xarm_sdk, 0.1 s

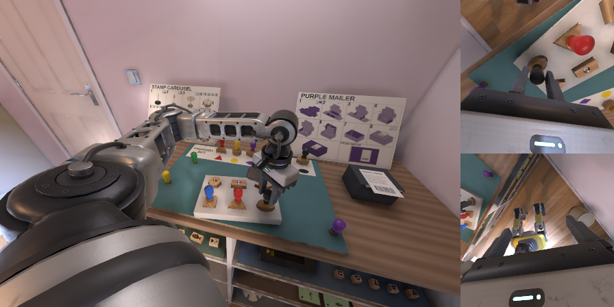R 301 -160 394, 0 0 -100, 0 -100 0, 110. L 366 221 93, 0 0 -100, 14 99 0, 34. Base. Head 50 35. Camera 97 67 441, 53 63 -57, 76 -64 0
right.set_servo_cartesian([301.3, -160.2, 393.8, 180.0, 0.0, 0.0])
right.set_gripper_position(850)
left.set_servo_cartesian([365.9, 220.7, 93.4, -179.8, -0.2, 172.1])
left.set_gripper_position(265)
base.move(0.0, 0.0, 0.0)
head.move(49.9, 35.0)

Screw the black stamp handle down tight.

right.set_servo_cartesian([301.3, -160.3, 393.7, 180.0, 0.0, 0.0])
left.set_servo_cartesian([365.8, 220.8, 93.3, -179.8, -0.2, 202.6])
base.move(0.1, 0.1, 0.0)
